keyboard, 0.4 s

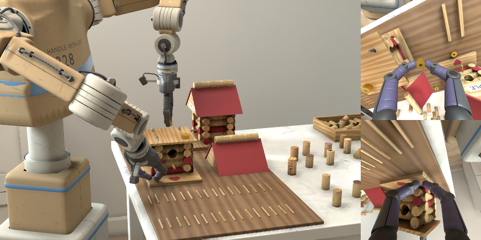R -84 622 1533, 20 76 62, -95 1 30, 4, tips 0 -10 146, 0 10 147. L -42 526 1746, 0 100 -1, 10 1 99, 15, tips 0 16 145, 0 -16 146. Base. Camera 658, 0 29 96, 100 1 0

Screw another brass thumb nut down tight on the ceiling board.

R> z4 L> d8 r13 s12 q16 x15
